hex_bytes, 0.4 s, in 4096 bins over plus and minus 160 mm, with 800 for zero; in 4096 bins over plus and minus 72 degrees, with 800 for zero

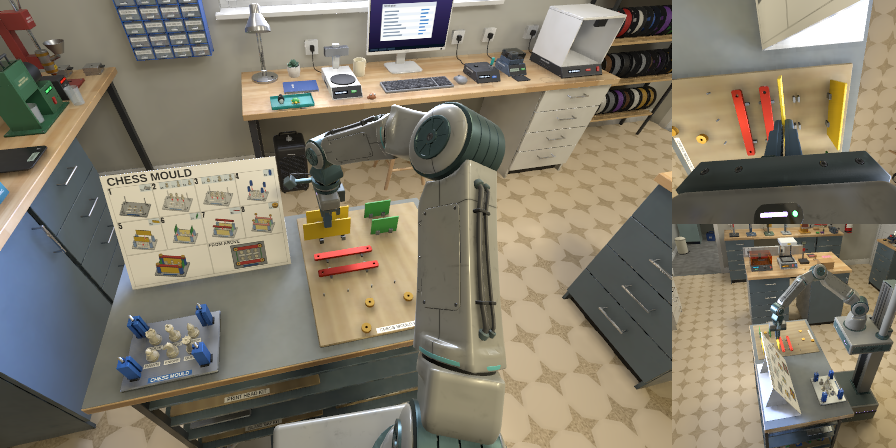R -24 629 637, 0 100 0, -21 0 98, 3. Base. Camera 747, 0 71 71, 100 0 0

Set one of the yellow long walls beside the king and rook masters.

BC154A701800800800FFF800800800
